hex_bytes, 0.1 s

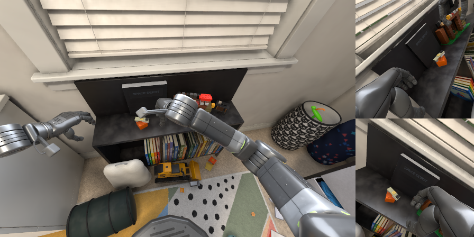R -37 466 346, -15 99 4, -23 -8 97, 33, tips 15 23 124, 24 71 125, 6 71 126, -10 40 66, -21 39 59. L -337 506 301, 10 97 24, -36 26 -89, 57, tips 14 -11 124, 21 -82 125, 4 -82 125, -13 -83 121, -28 -85 109. Camera 628, 6 80 60, 100 -7 0

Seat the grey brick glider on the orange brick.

7DC7C77DA7FC8007CAA87800800800800800800800800800800800800800800800800800800800800800687800800800800800800800800800800800800800800800
